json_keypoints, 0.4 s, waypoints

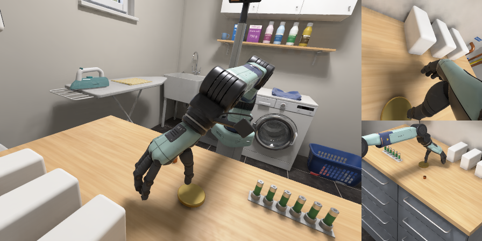R 567 -596 40, 0 0 -100, 17 -99 0, 88, tips 15 -4 124, 21 98 126, 4 99 125, -12 99 122, -28 99 105. Camera 840 -681 313, -87 31 -38, 29 95 11
{"arm": {"points": [567.6, -596.1, 160.1, 558.4, -542.8, 40.3, 576.6, -648.8, 40.0], "thumb": [15.1, -4.2, 124.1], "index": [21.1, 98.2, 125.7], "middle": [4.0, 98.6, 125.3], "ring": [-12.5, 99.1, 121.6], "little": [-28.3, 99.1, 105.1]}}

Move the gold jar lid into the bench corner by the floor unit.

{"arm": {"points": [569.4, -537.8, 147.4, 560.1, -484.4, 27.6, 578.4, -590.5, 27.3], "thumb": [15.1, -4.4, 124.1], "middle": [4.0, 99.1, 125.3], "ring": [-12.5, 99.5, 121.7], "little": [-28.2, 99.1, 105.5]}}
